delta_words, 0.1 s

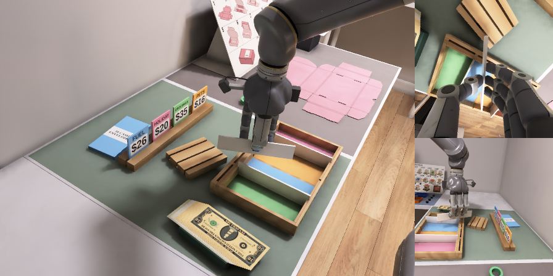R 164 504 671, 2 100 5, 12 -5 99, 0, tips 0 -12 175, 30 10 178, 0 9 178, -30 9 178. Camera 602, 6 60 79, 100 -10 0

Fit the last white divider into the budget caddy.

R right 25 down 2 tipaway 1 cw 8 open 1t500523488i500487495m500488495r500487494
